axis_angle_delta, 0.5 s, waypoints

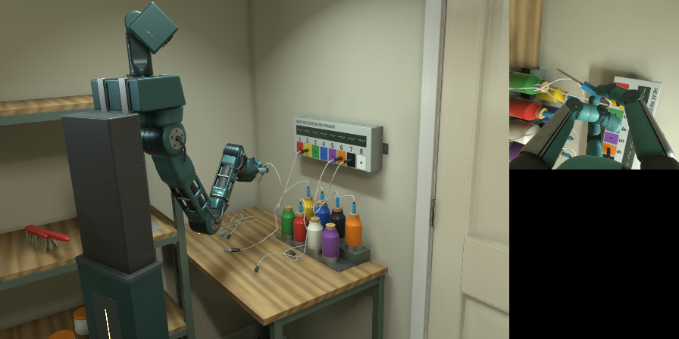R 629 60 318, 97 1 -23, 21 -44 87, 19, tips 0 29 107, 10 6 152, -10 6 152. Base. Camera -727 -948 755, 77 59 -25, 60 -80 -5

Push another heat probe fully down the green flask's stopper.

position: 4.3 -4.6 -6.2; rotation: -0.96 -0.07 -0.27 28.0; gripper: 1.7; thumb: 0.0 0.0 0.0; index: -2.0 -1.2 -1.4; middle: 2.0 -1.2 -1.3
base: 0.0 0.0 0.0
